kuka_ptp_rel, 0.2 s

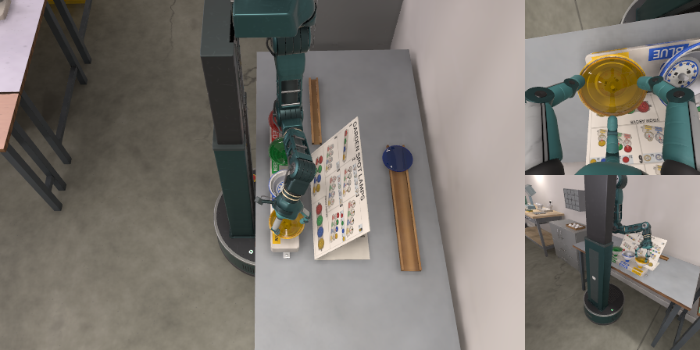R joints 82 -2 114 -27 -82 -139, 74 -331 153, 0 1 -100, 60 80 0, 87, tips 0 -55 153, 43 25 153, -43 25 152. Torso joints 828. Base. Camera 37 -1014 1741, -3 47 -88, 100 1 -3

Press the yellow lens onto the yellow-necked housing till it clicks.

PTP_REL {A1 0.34, A2 -0.32, A3 -0.42, A4 0.36, A5 0.94, A6 0.24}
GRIP(84.6)
SET_thumb({thumb_x 0.0, thumb_y 1.2, thumb_z 0.0})
